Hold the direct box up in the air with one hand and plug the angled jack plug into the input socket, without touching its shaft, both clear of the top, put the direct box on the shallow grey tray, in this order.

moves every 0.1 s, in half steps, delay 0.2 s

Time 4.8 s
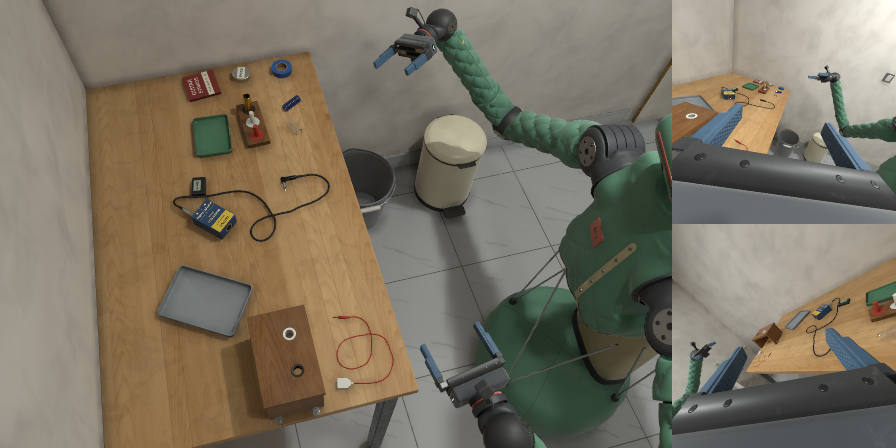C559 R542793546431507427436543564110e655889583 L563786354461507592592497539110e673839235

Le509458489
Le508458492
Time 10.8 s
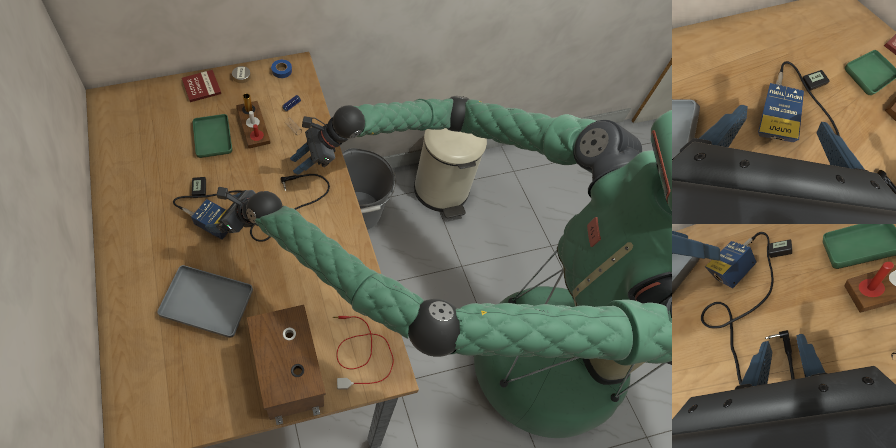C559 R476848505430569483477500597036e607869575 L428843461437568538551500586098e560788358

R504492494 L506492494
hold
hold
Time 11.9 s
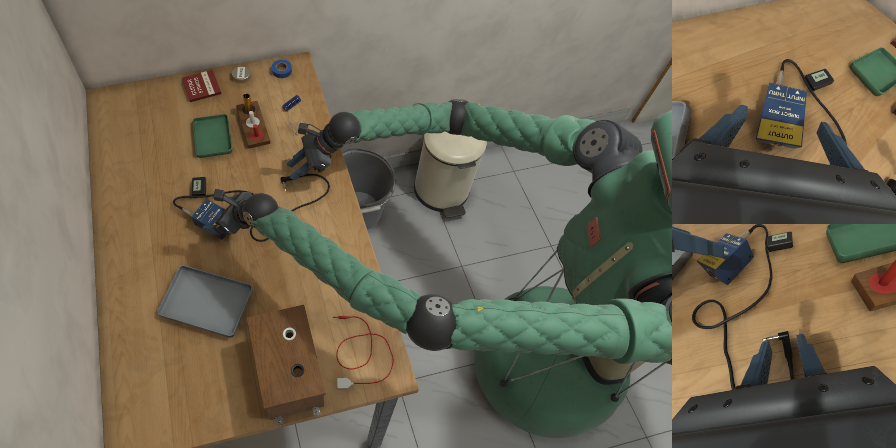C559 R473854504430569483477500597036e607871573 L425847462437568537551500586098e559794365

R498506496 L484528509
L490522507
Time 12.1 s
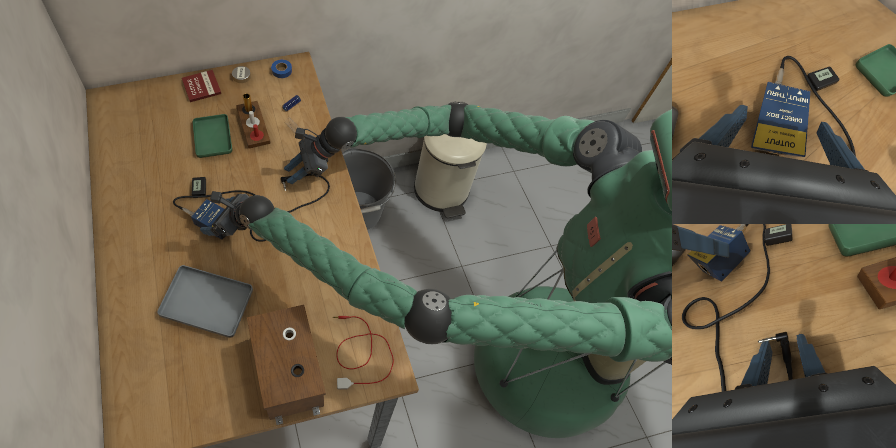C559 R471859503430570483477500597036e607872572 L423852464438569538551500586098e559798370

R502498500 L496514504
hold
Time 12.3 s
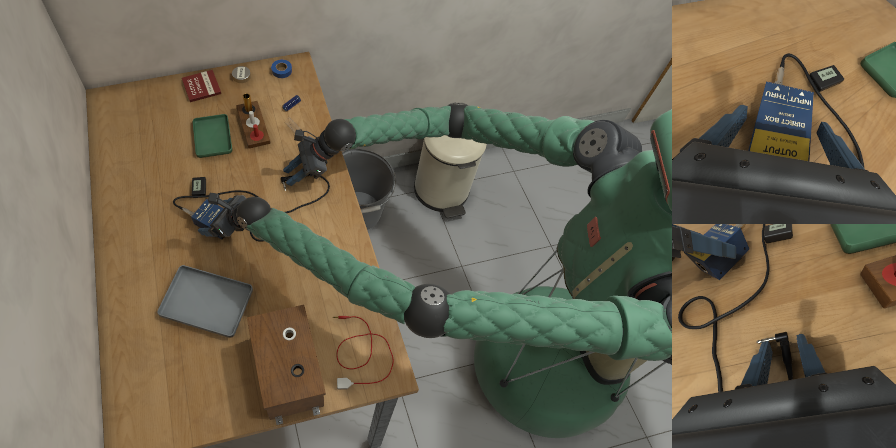C559 R470861503430569483477500597036e607873571 L420857466438568538552500586098e560802375

R502496498 L504494498
hold
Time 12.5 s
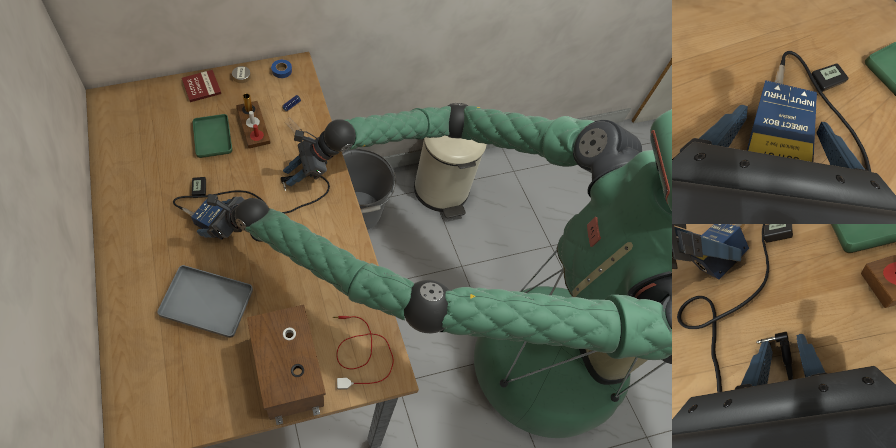C559 R470861503430569483477500597036e607873571 L419859467438568538552500586098e560805377

L506494498
hold
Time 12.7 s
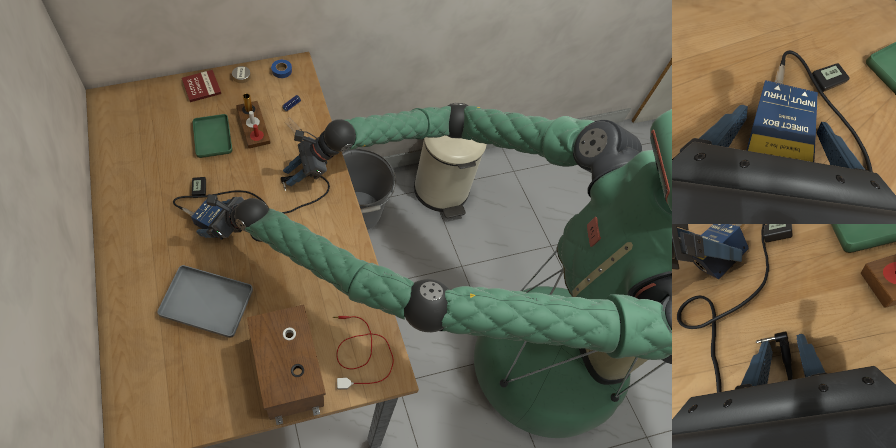C559 R470861503430569483477500597036e607873571 L418859467437568537551500586098e560805378

hold
R502496500
R502494500
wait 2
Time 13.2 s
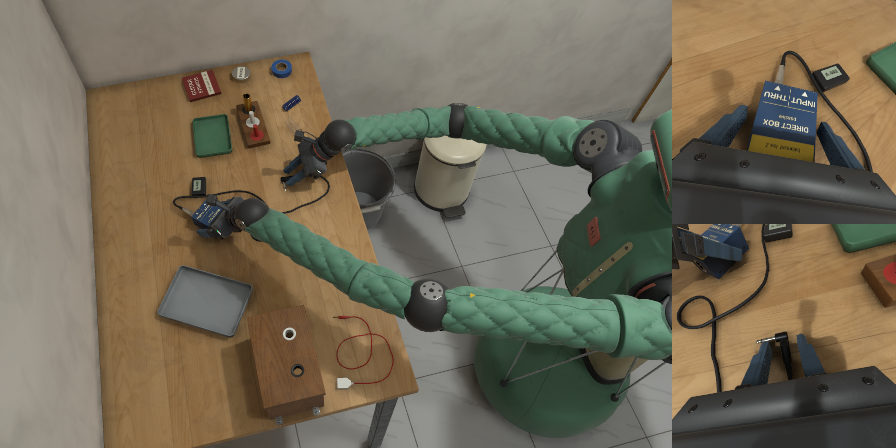C559 R470861503430569483477500597036e607873571 L418859467437568537551500586098e560805378

hold
R502496500500500500464 L508494498500500500460
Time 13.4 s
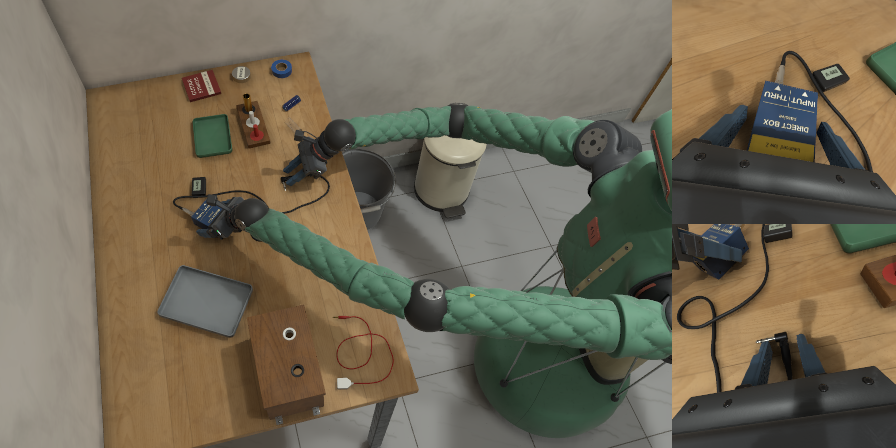C559 R470861503430569483477500597036e607873571 L418859467437568537551500586098e560805378

L508494498500500500460
L506494498500500500460
L506494498500500500460
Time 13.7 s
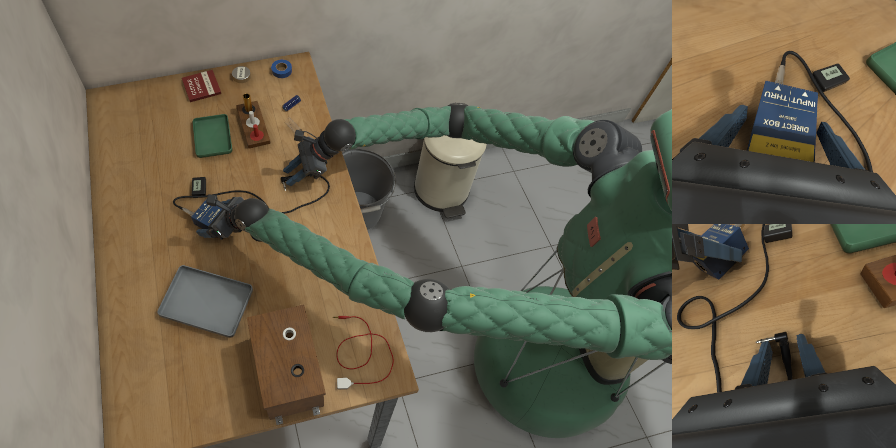C559 R470861503430569483477500597036e607873572 L418859467437568537551500586098e560805378

L506494498500500502490
L506494498500500502490
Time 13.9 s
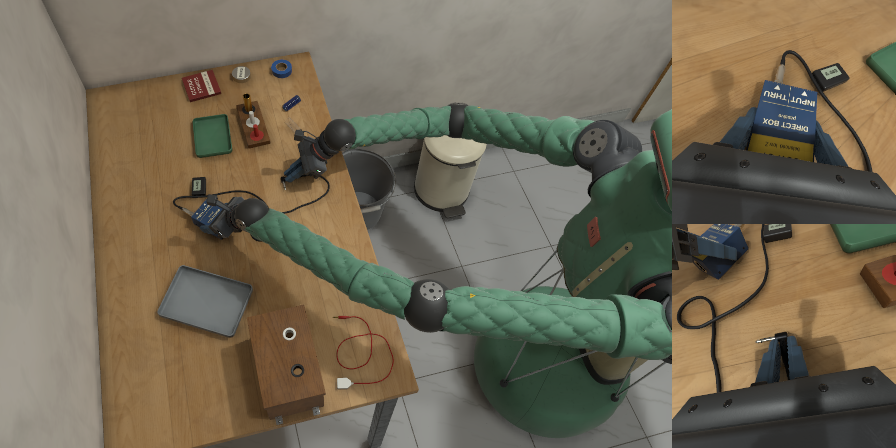C559 R470861503430569483477500597012e607873572 L419859467438569537551500586070e560805378

R502490498 L506488498500500500490
R502480498 L506480498
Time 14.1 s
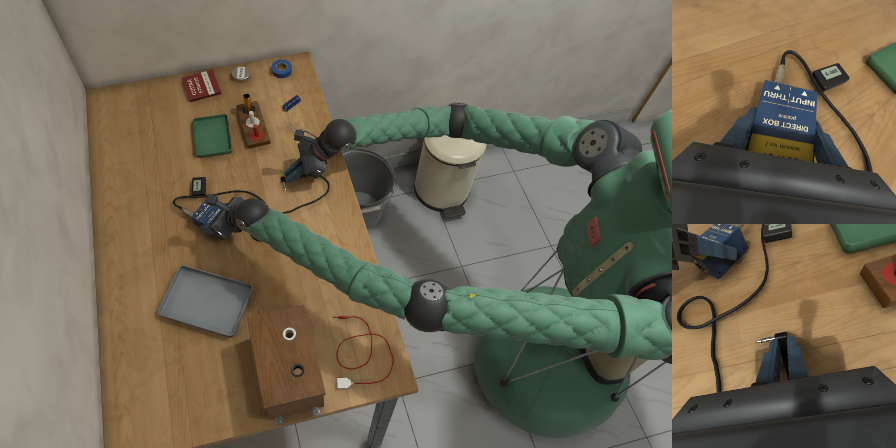C559 R470861503430569483477500597011e607873572 L418859467437568537551500586070e560805378

R502460496 L508460498
R498434494500496500500 L512438497
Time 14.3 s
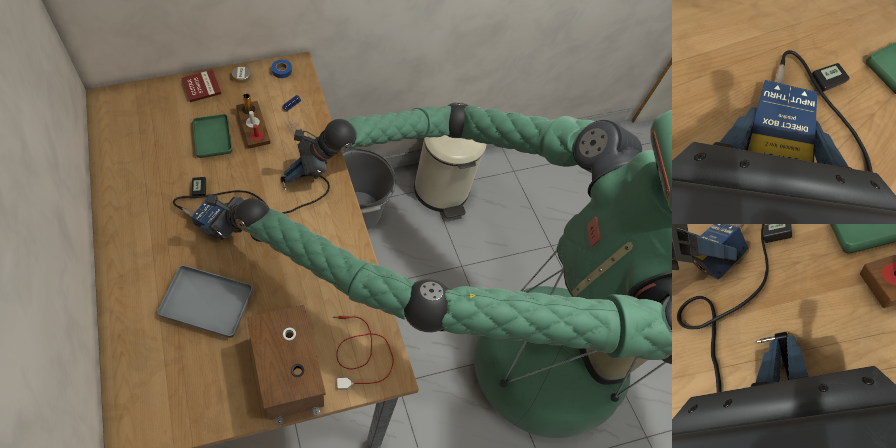C559 R470861503430569483477500597011e607873572 L418859467438569537551500586070e560805378

R489412491500492500500 L520416495502502502500
R481396489502490500500 L530404492502504502500
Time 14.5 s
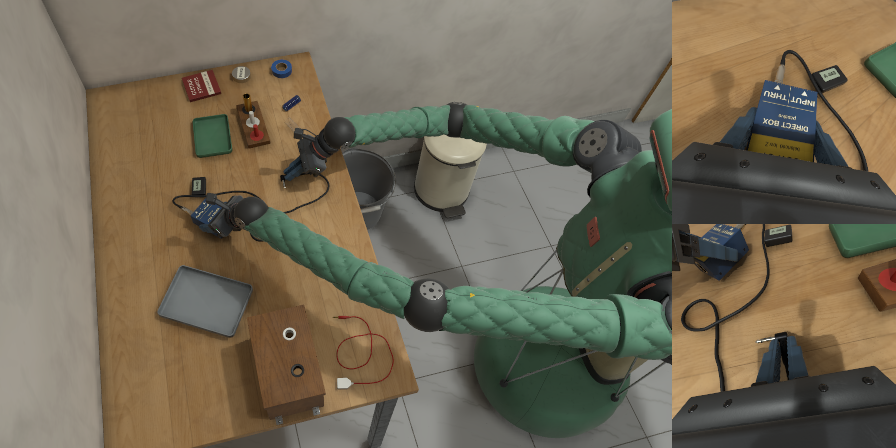C559 R470859503430570483477500597011e606872571 L418858467438569537552500586070e560803377

R475392483500486500500 L535398490500506500500
R471390482500484500500e436456464 L541398490500506500500
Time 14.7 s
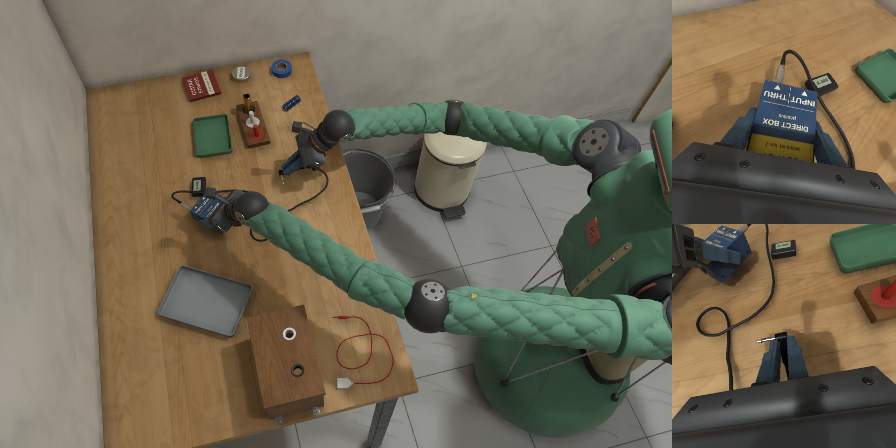C559 R468849503431569481474500597011e602868571 L420849466438568538552500586070e560798374

R467392482500482500500e433454458 L548398491500508500500
R465396478500482500500e433450456 L551400489500508500500
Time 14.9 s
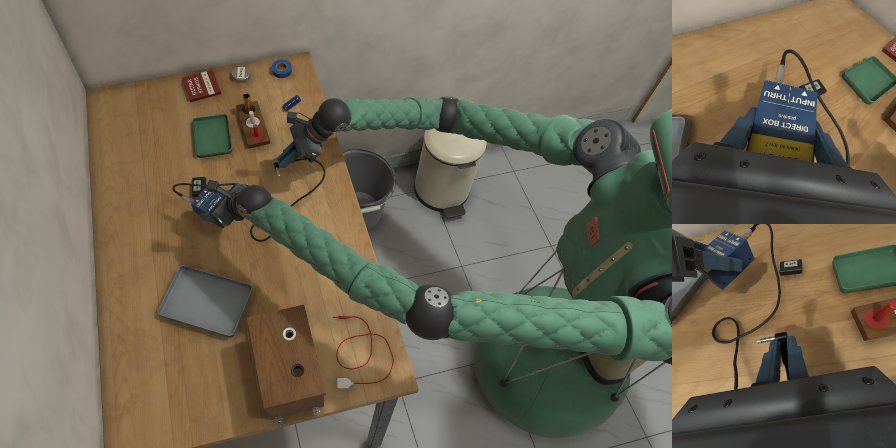C559 R466838501432570478470500595011e596863569 L423839465438568539553500585070e560791368

R463398478500480500500e435446456 L553402489502508500500
R461394476500478500500e433440450 L555400489502510502500
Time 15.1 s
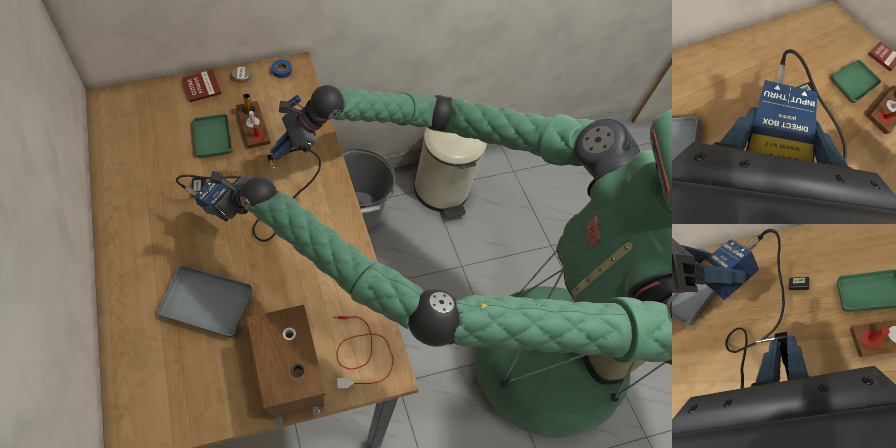C559 R462827499433570474463500593011e590857566 L427829464439568540555500583070e560784361

R461398476500478500500e435438446 L555406489500510502500
R458400474500478500500 L557410489500510500500
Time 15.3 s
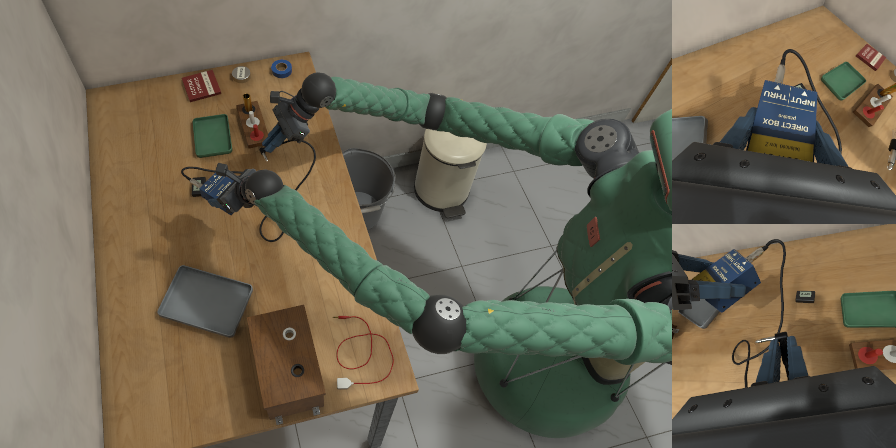C559 R457816497436570469456500590011e583851562 L433819463440568542558500582070e562778355

R452400473500476500500 L561412488500510500500
R448402471500472500500 L559420489502510500500e510474473
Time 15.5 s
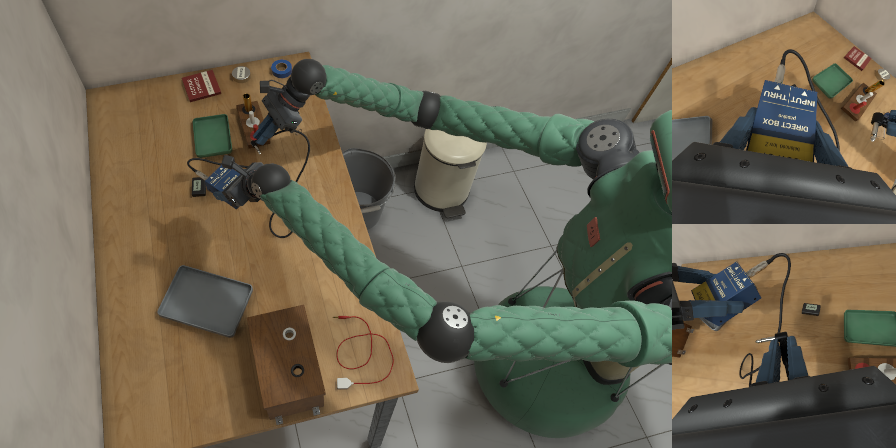C559 R453806495439570464449500586011e577844557 L438810462441568544561500580070e563772350

R448416469500472500500 L549434489502508500500
R454436469500474502500 L536452492500506500500
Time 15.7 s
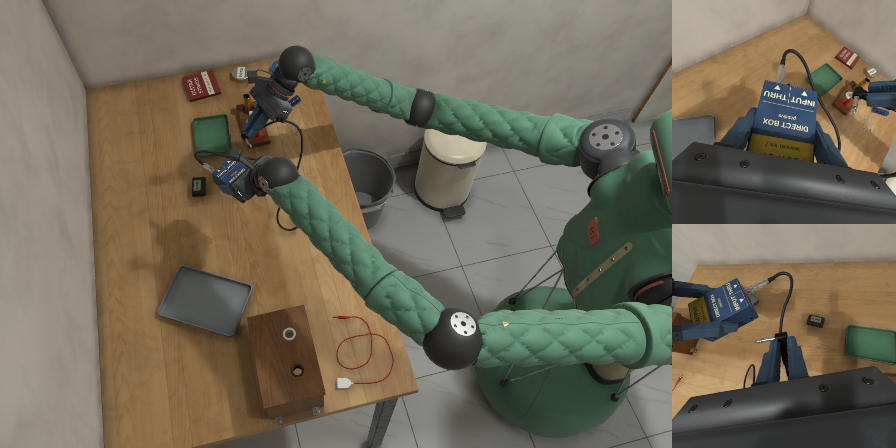C559 R448796492443571459442500581011e570836552 L444802461443568546563500577070e565767344

R468472468500480502500 L522474497500504500500
R486510469500488500500
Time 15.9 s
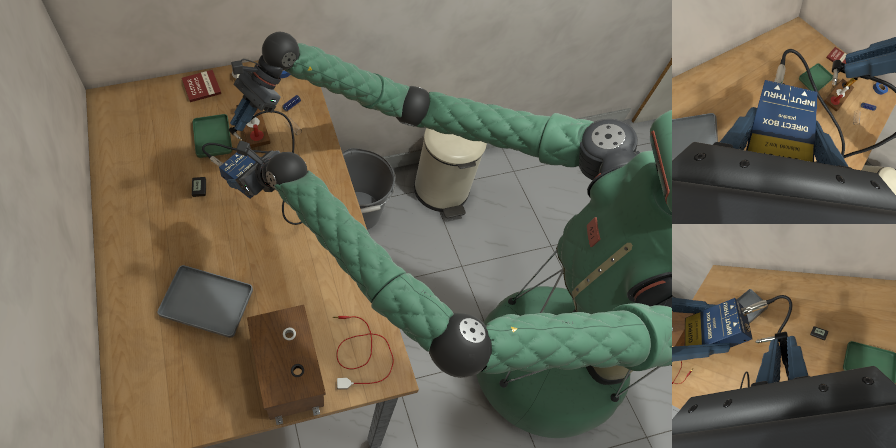C559 R442787489448571452433501574011e564827545 L449794460444568548566500576070e567763340

R503534474500496500500
R511534477
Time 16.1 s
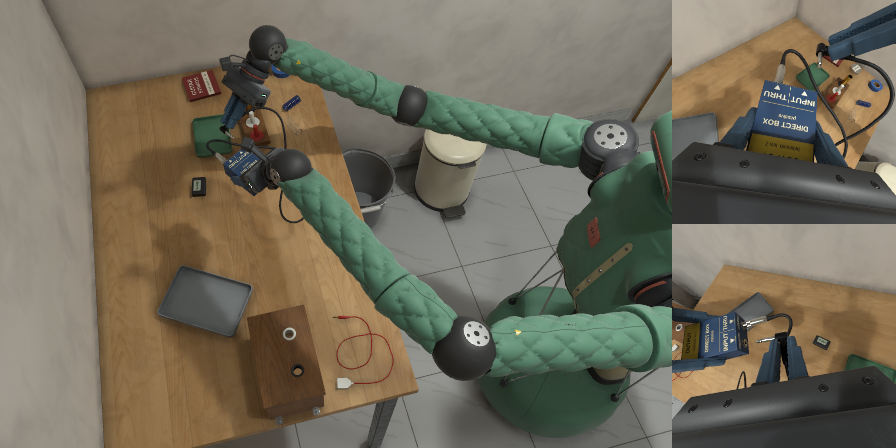C559 R438783487451571449428500570011e561822540 L451792460445568549567500575070e568761339

R511520485
R509506489500498500500
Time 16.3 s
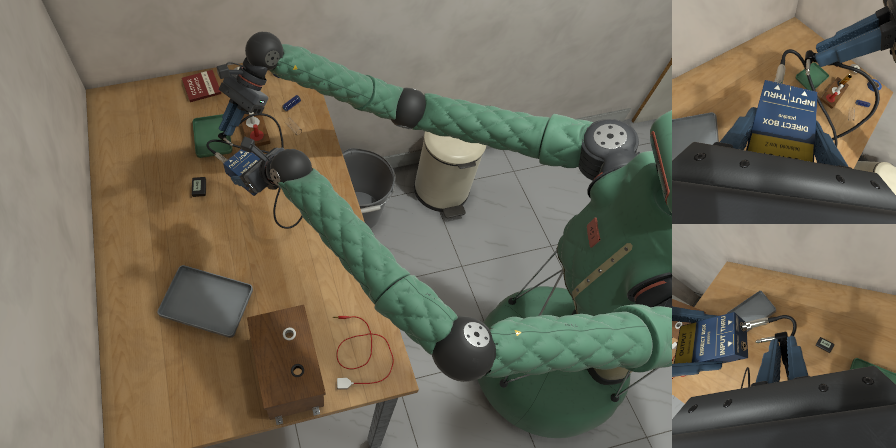C559 R437788483453571448426500567011e561824540 L451792460445568549567500574070e568762338

hold
R504496496 L504494498
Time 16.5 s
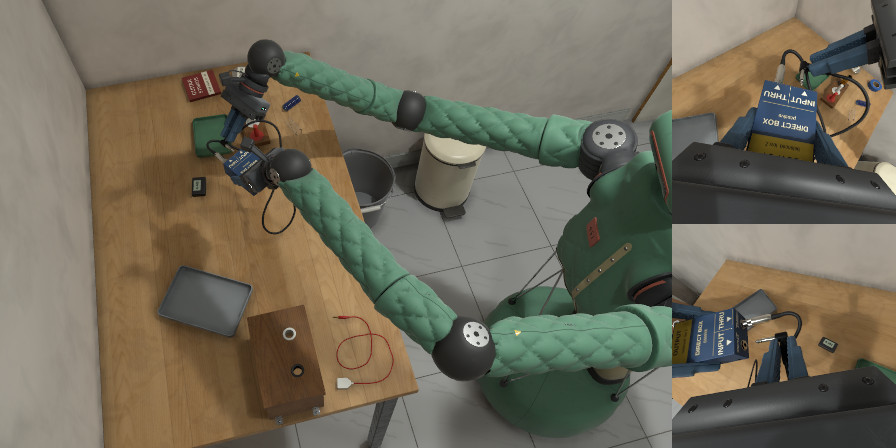C559 R438791482452571448426500567011e561826540 L451792460445568549567500574070e568761338

hold
L504494498
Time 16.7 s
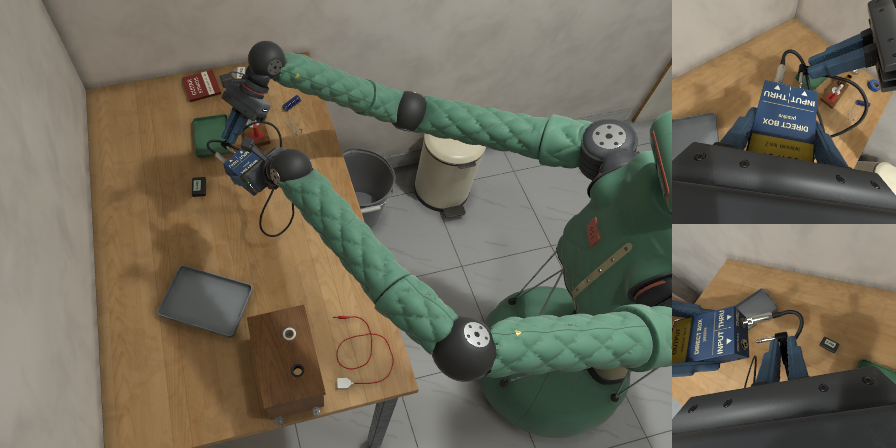C559 R438791481453571447425500567011e561827540 L452792460445568549567500574070e568761338

hold
hold
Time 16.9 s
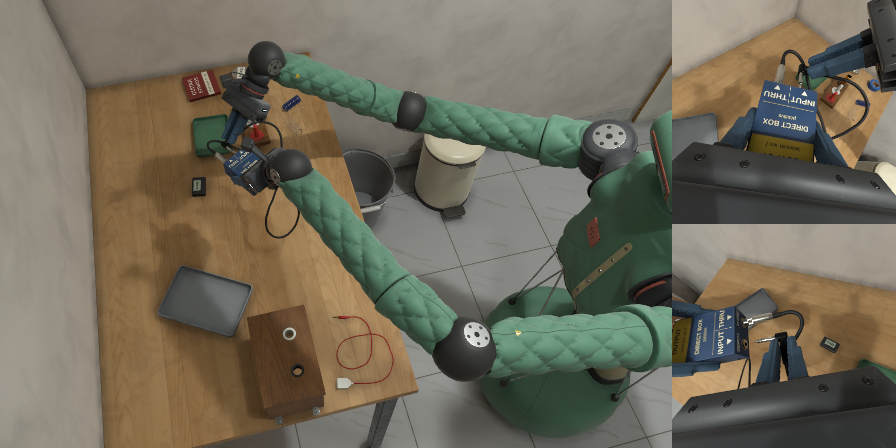C559 R438791481453571447425500567011e561827540 L452792460445568549567500574070e568761338

hold
R504494498e495504484 L504494500
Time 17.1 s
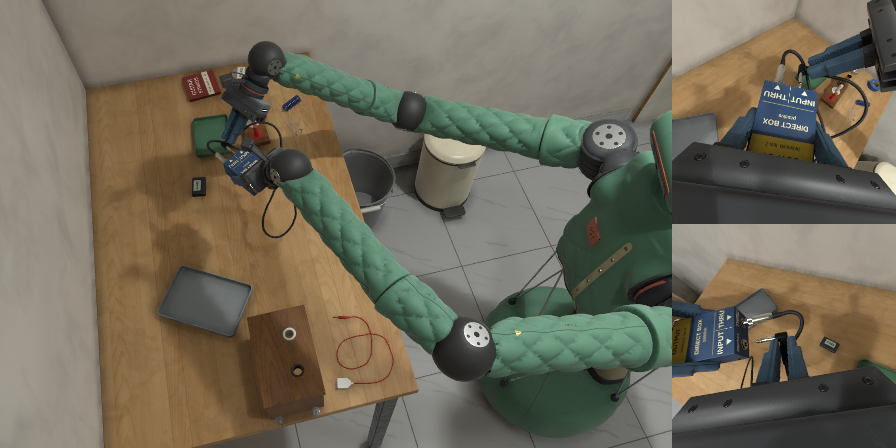C559 R438791481453571447425500567011e561827540 L452792460445568549567500574070e568761338

Re495504484
hold
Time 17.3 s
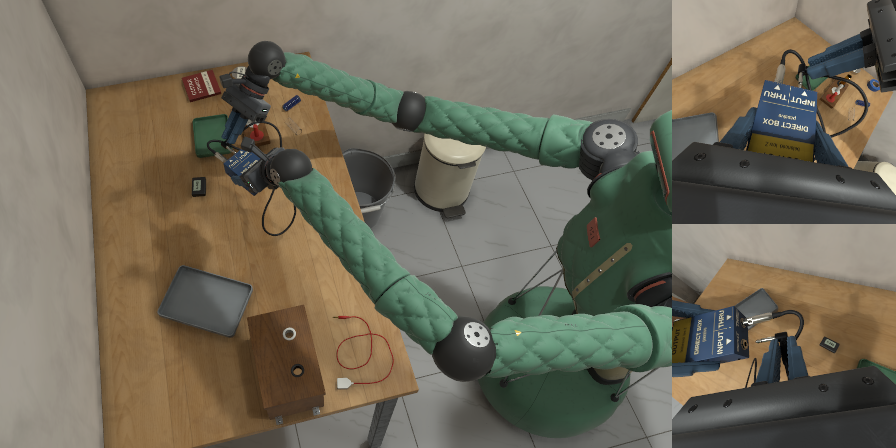C559 R438791481453571447425500567011e561827540 L452792460445568549567500574070e568761338

hold
hold
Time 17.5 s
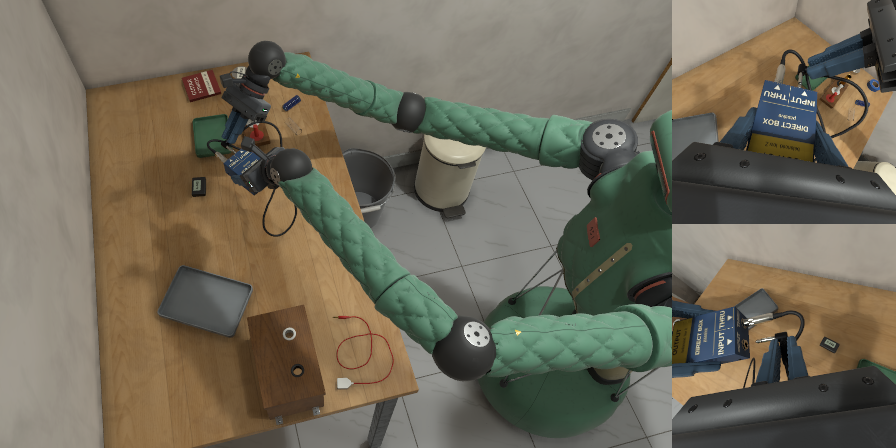C559 R438791481453571447425500567011e561827539 L452792460445568549567500574070e568761338

hold
R506494498
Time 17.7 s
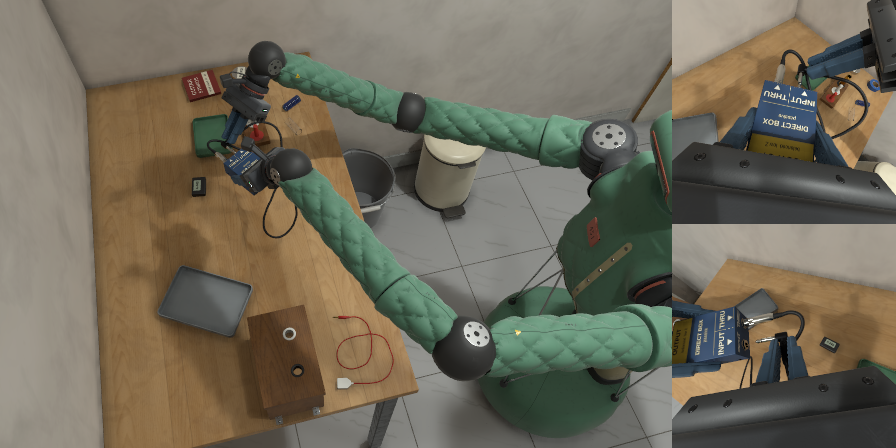C559 R438791481453571447425500567011e561827539 L452792460445568549567500574070e568761338

R508494496500498502500
R510494493500498504500
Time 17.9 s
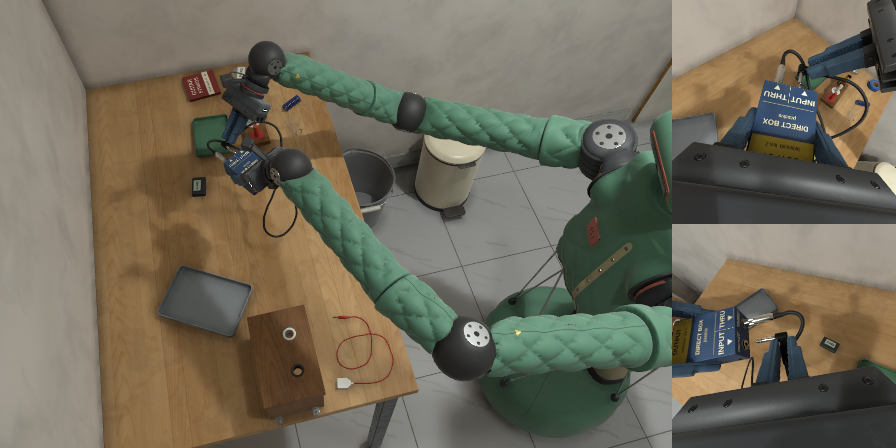C559 R438791481453571447425500567011e561827539 L452792460445568549567500574070e568761338

R512492491500498506500
R514492491500496504500
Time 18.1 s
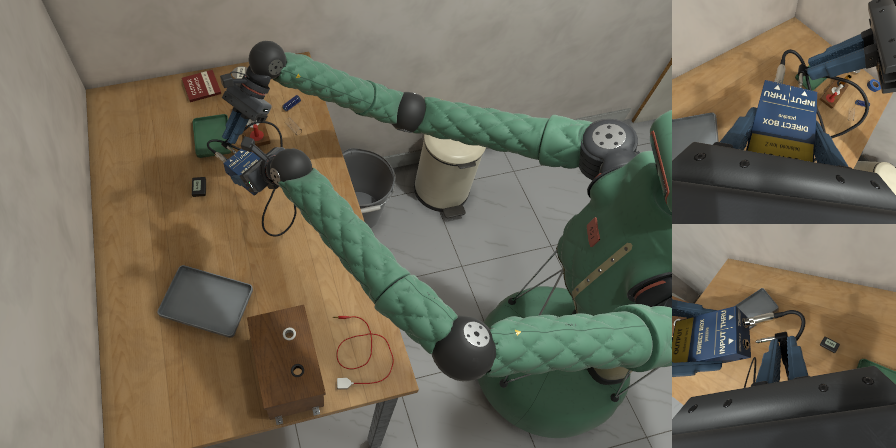C559 R439791481453570447425500566011e561827540 L452792460445568549567500574070e568761338

R513494489500496504500
R515496487
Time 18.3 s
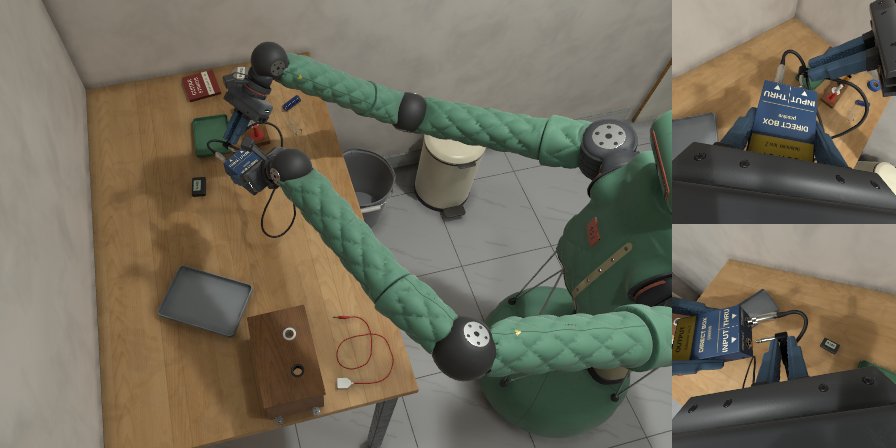C559 R440790480452570447425498566011e562828540 L452792460445568549567500574070e568761338

R515496487
R515496487
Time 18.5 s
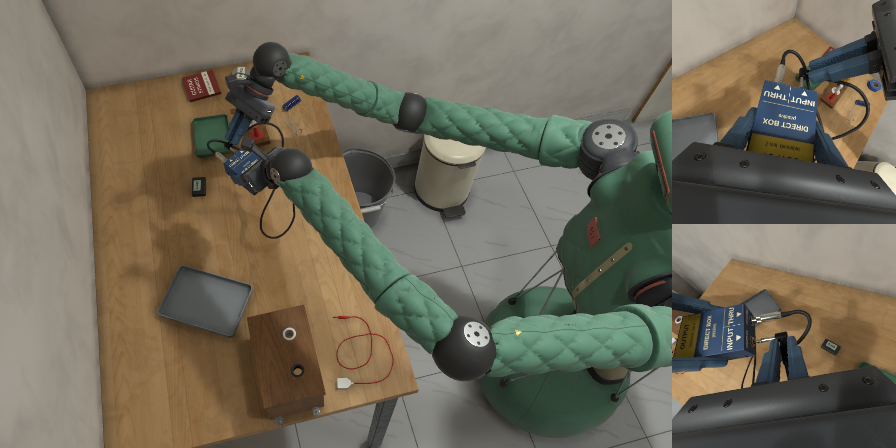C559 R441790479452569446424497565011e562829541 L452792460445568549567500574070e568761338

R517494487
R517494485
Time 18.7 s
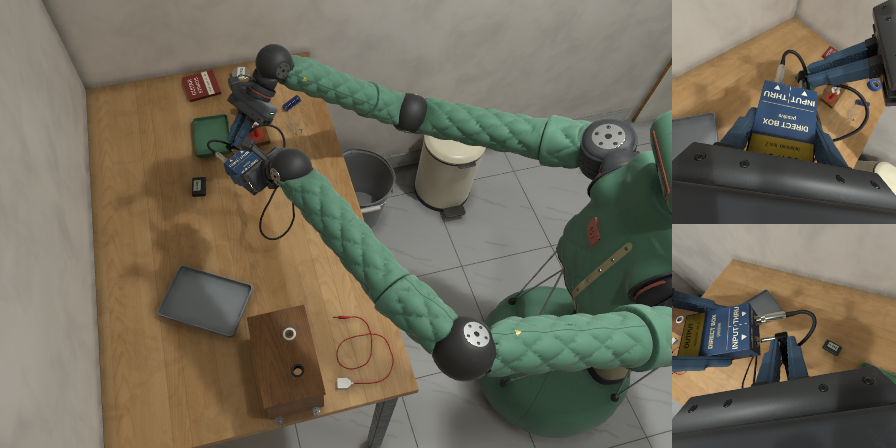C559 R442790478451569446424497565011e562830541 L452792460446568549567500574070e568761338

R519494483 L504492498
R519496483
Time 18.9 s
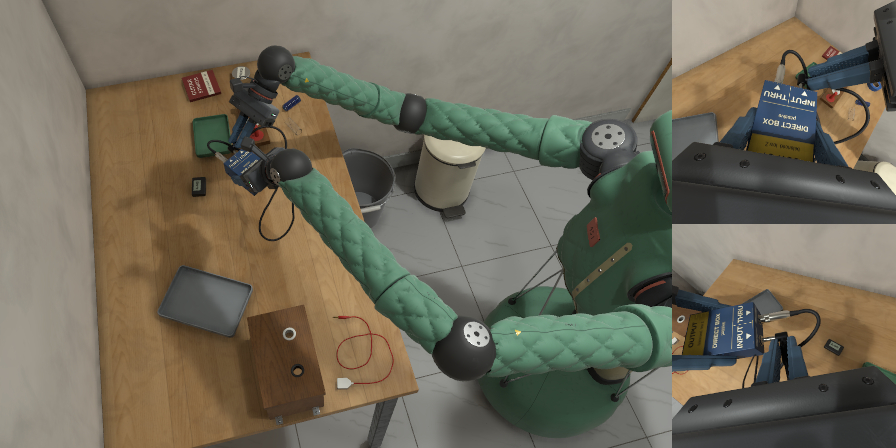C559 R443790477451569446424497565011e563830541 L452792460446568549567500574070e568761338

R519496483
R517496485
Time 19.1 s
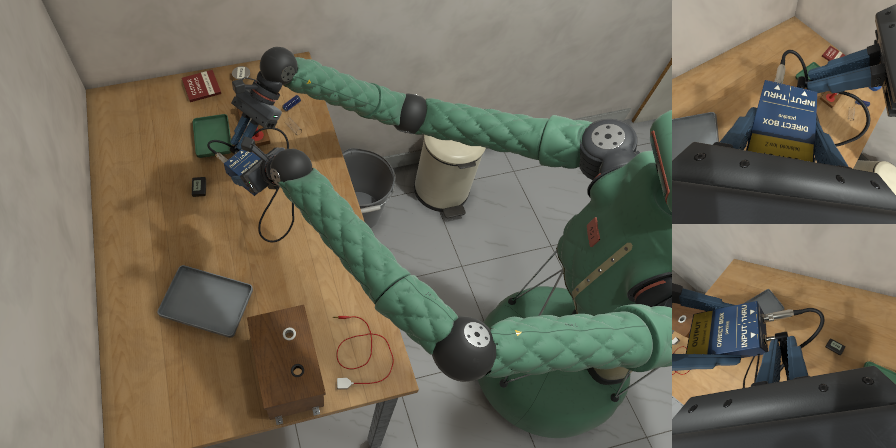C559 R445790476451569447424496565011e563831541 L452792459446568549567500574070e568761338

R515496485
R513496485
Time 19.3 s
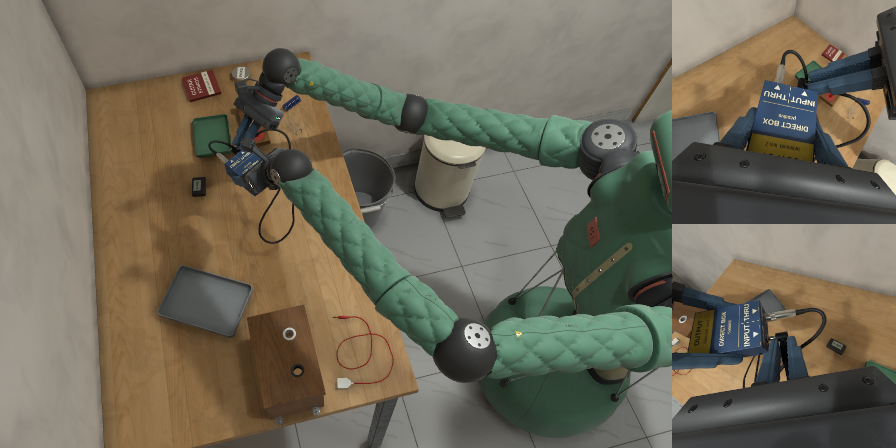C559 R446790475450569447425496565011e563832542 L452792459446568549568500574070e568761337

hold
hold
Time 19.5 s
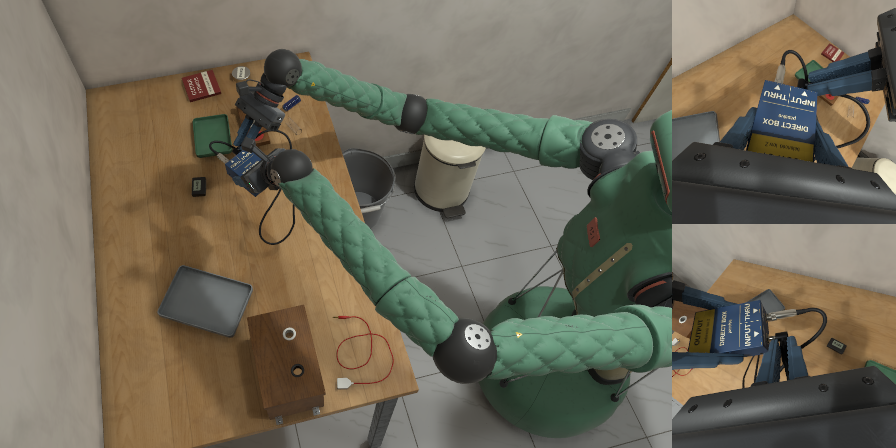C559 R447790475450569447425496566011e563832542 L453792459447569549568500573070e568761337

hold
hold
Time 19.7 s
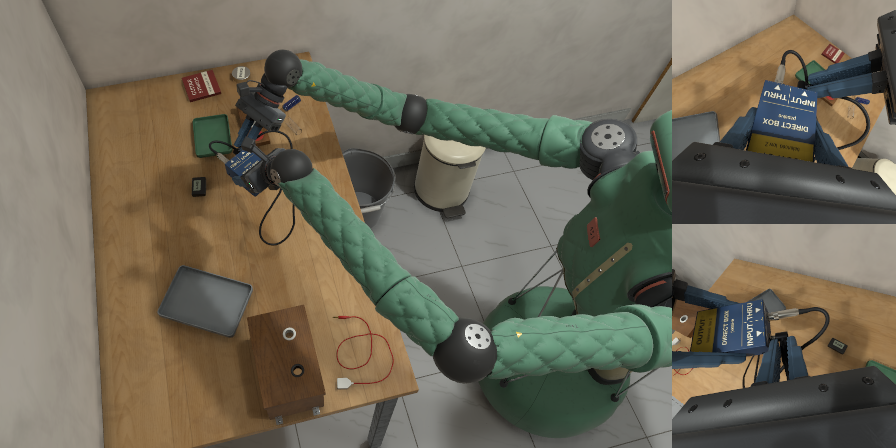C559 R447790474450569447425496566011e563832542 L452791459446569549568500574070e568761337

hold
hold
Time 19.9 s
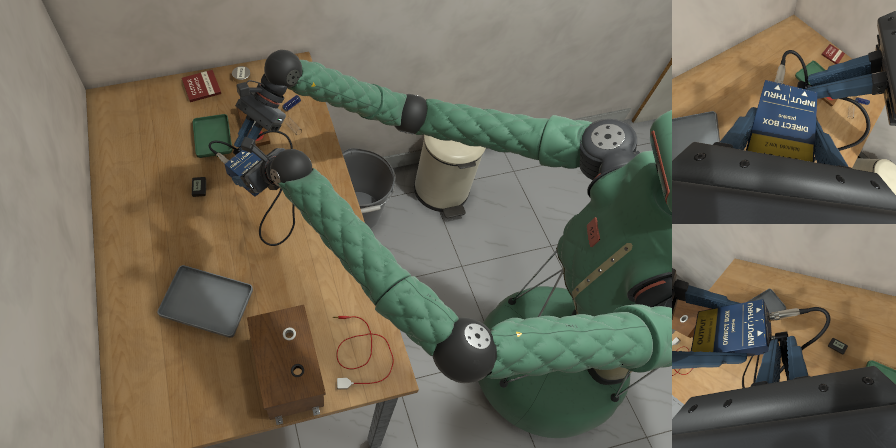C559 R447790474450569447425496565011e563832542 L452792459446569549568500574070e568761338

hold
R502496500498500496500
R496496504498502496510
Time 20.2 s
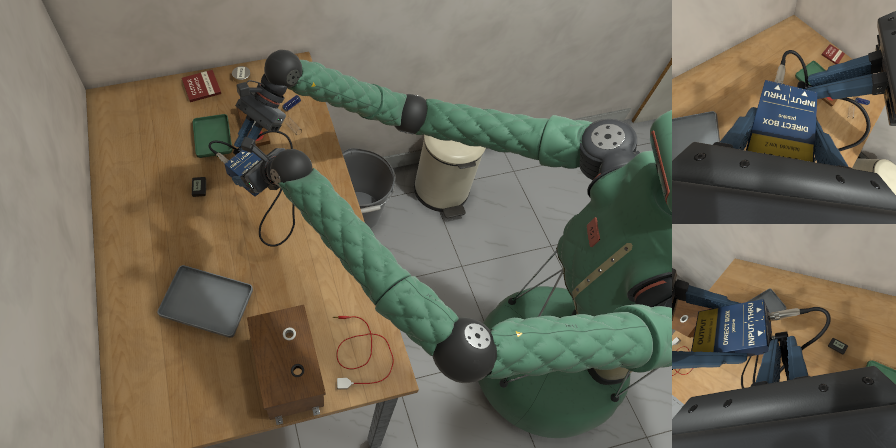C559 R447790474450569447424496565011e563832542 L452792459446569549568500574070e568761338

R496498504498502498506
hold
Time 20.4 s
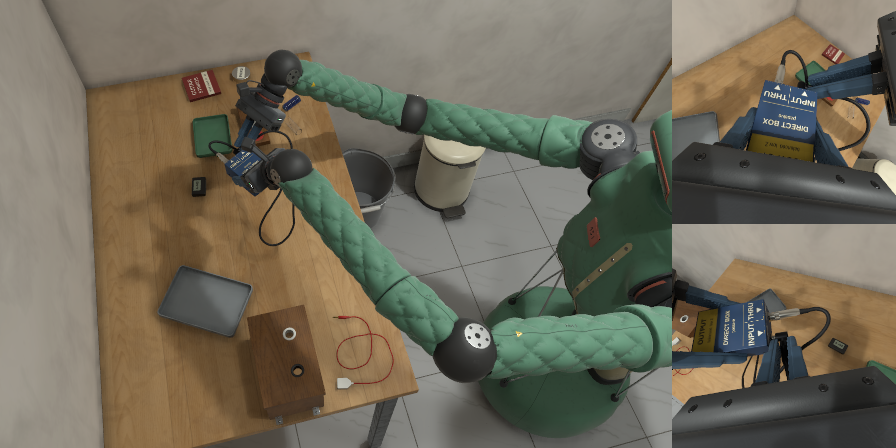C559 R447790474451569447425496566011e563832542 L452792459446568549567500574070e568761338

R502496500
R504492498
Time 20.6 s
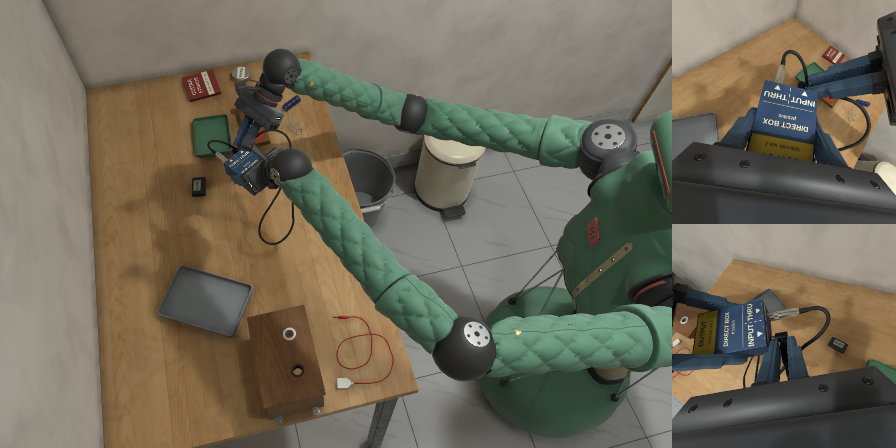C559 R446790475451569447425497566015e563831542 L452792460446568549567500574070e568761338

R502484498e493500482 L504494498
R500476500
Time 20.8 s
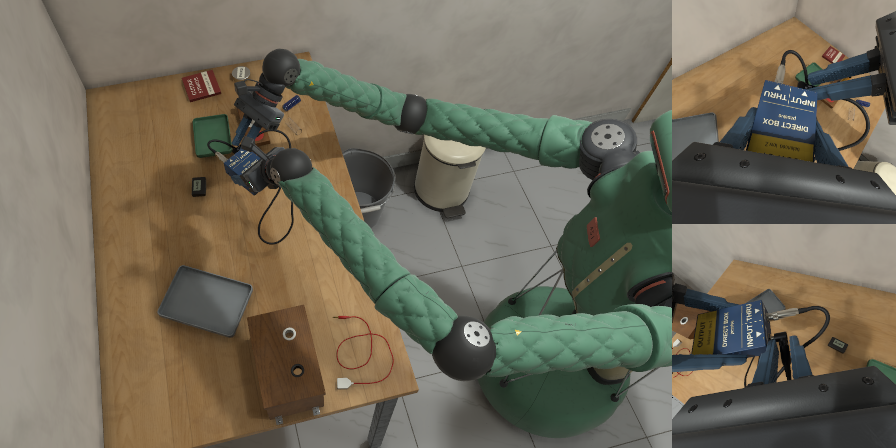C559 R446790475451569447425498566017e563832542 L452792460445568549567500574070e568761338

R492474500
R482476503500500498500
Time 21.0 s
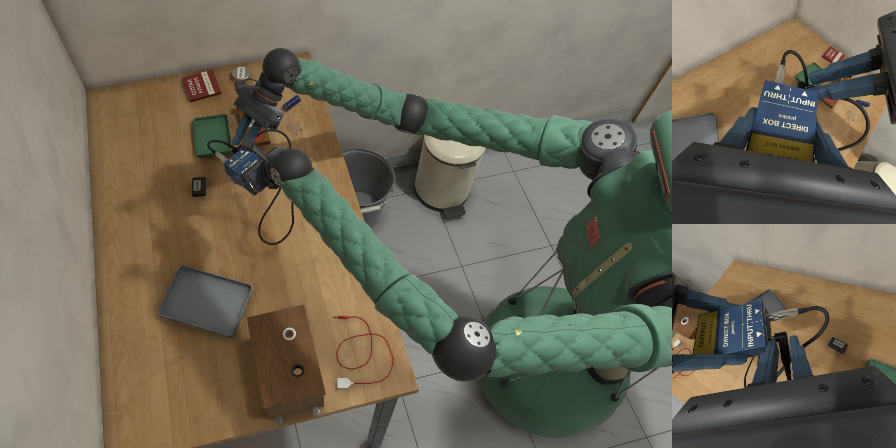C559 R446789475451569447425498566017e563831541 L452792460445568549567500574070e568761338

R470486506
R462498508500502496500
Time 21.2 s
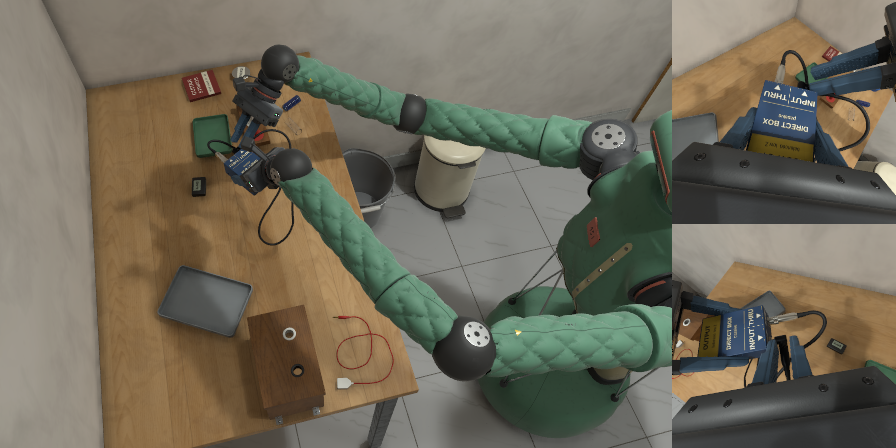C559 R445787475451569447425498566017e562829540 L452792460445568549567500574070e568761338

R472514506
R486526501
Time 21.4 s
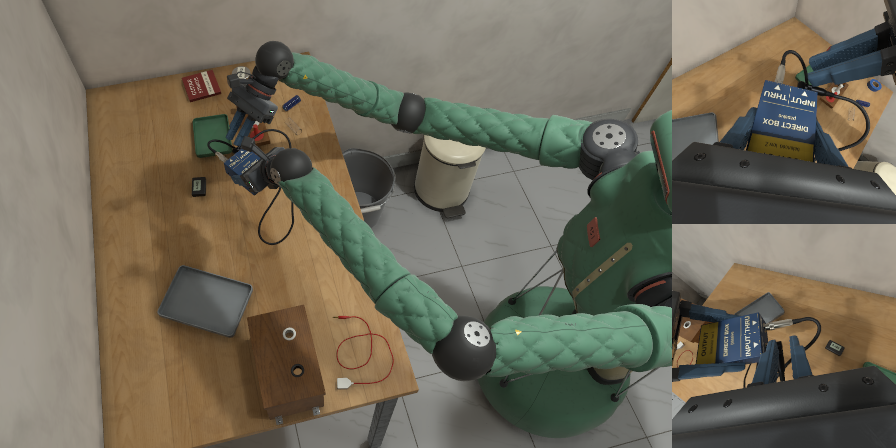C559 R442786476452569446425499566017e561826538 L452792460445568549567500574070e568761338

R500526496
R510518491
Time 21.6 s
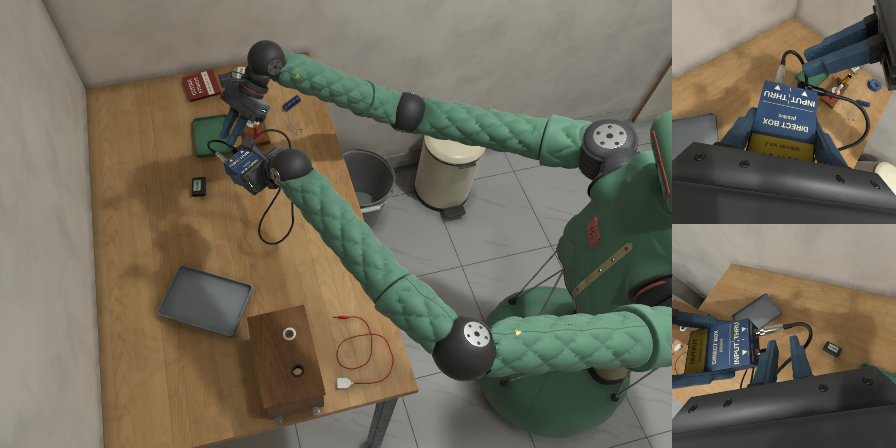C559 R438787477452570447425500567017e560825537 L452792460445568549567500574070e568761338

R515508489
R517498487
